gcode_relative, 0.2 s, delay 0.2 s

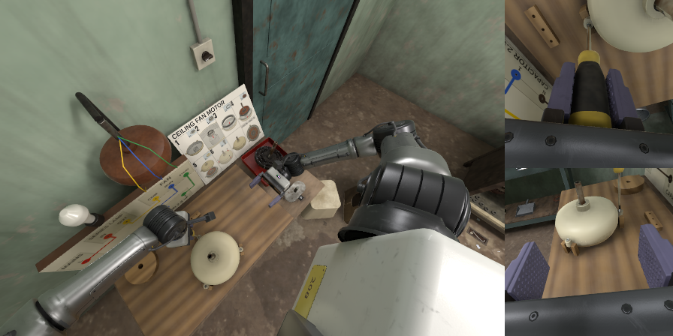R 277 -254 1002, 26 96 -9, 97 -26 0, 92. L 420 -2 1019, 0 0 -100, -65 76 0, 29. Base. Camera 193 -52 1674, 23 -37 -90, -85 -53 0

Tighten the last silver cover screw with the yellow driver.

T2 G91 G1 X0.3 Y-0.4 Z0.0 A0.1 B0.1 C-24.9 S0.0
